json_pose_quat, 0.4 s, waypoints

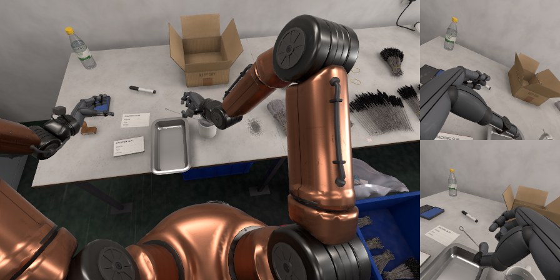R 531 29 211, 14 68 -72, 99 -3 16, 14, tips 14 21 90, 14 58 92, 5 36 62, -8 34 55. L 533 267 264, 33 -90 -30, -91 -38 16, 81, tips 13 10 103, 18 -89 104, 3 -89 105, -11 -90 102. Camera 46 -9 809, 50 -6 -87, -13 -99 0
{"right": {"position": [0.531, 0.029, 0.211], "rotation": [0.199, -0.644, -0.668, -0.314], "gripper": 0.014, "thumb": [0.014, 0.021, 0.090], "index": [0.014, 0.058, 0.092], "middle": [0.005, 0.036, 0.062], "ring": [-0.008, 0.034, 0.055]}, "left": {"position": [0.533, 0.267, 0.264], "rotation": [0.380, 0.698, -0.404, 0.453], "gripper": 0.081, "thumb": [0.013, 0.010, 0.103], "index": [0.018, -0.089, 0.104], "middle": [0.003, -0.089, 0.105], "ring": [-0.011, -0.090, 0.102]}}

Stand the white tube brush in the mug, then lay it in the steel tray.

{"right": {"position": [0.553, 0.065, 0.168], "rotation": [0.185, -0.670, -0.658, -0.291], "thumb": [0.014, 0.021, 0.091]}, "left": {"position": [0.533, 0.268, 0.263]}}
